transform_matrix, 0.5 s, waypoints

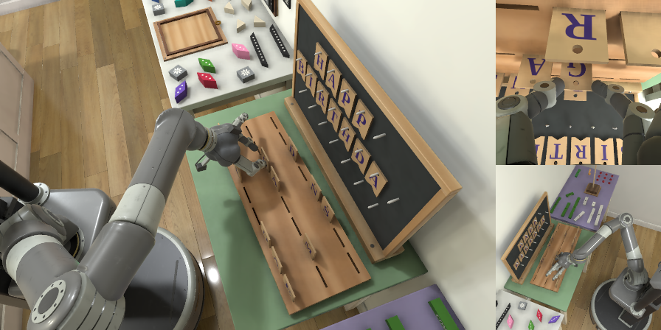R 587 256 91, 61 23 -76, -36 93 0, 38, tips 0 -32 176, 30 124 157, 0 29 178, -30 125 157. Base. Camera 630 -249 851, -7 53 -85, 100 0 -8
matrix: -0.705 -0.362 0.610 0.587 -0.276 0.932 0.234 0.256 -0.653 -0.003 -0.757 0.091; gripper: 0.038; thumb: 0.000 -0.032 0.176; index: 0.030 0.124 0.157; middle: 0.000 0.029 0.178; ring: -0.030 0.125 0.157
base: 0.000 0.000 0.000

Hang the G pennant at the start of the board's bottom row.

matrix: -0.705 -0.362 0.610 0.600 -0.275 0.932 0.235 0.261 -0.654 -0.002 -0.756 0.082; gripper: 0.029; thumb: 0.000 -0.027 0.176; index: 0.030 0.121 0.159; middle: 0.000 0.024 0.178; ring: -0.030 0.121 0.160
